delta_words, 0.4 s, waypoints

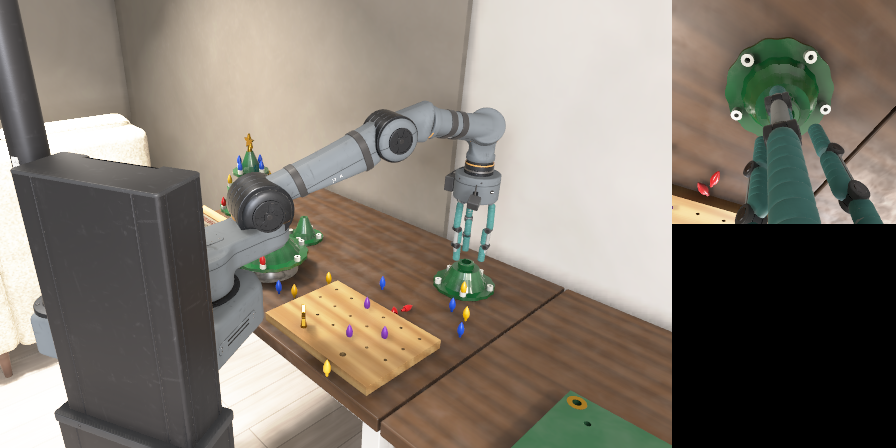R 321 571 1119, 0 100 0, 90 0 44, 51. Base. Camera 664, 1 41 91, 100 -1 0

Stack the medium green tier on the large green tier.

R down 25 away 1 tipaway 0 B500500500
